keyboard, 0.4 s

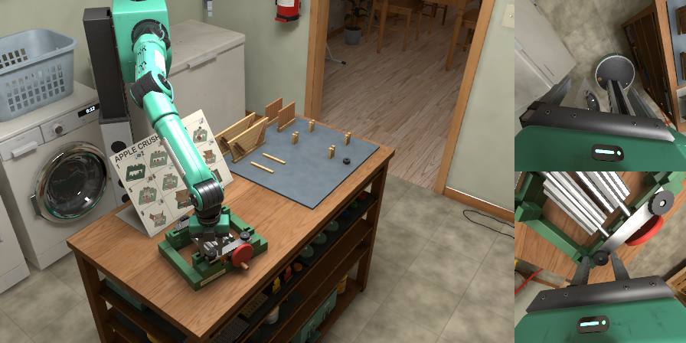R -138 1028 1052, 0 100 0, 100 0 5, 40. L -230 709 2302, -1 100 0, 22 0 -98, 110. Base. Camera 1138, 0 58 82, 100 0 0

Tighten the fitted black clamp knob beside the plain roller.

R> d1 f1 q3 x3
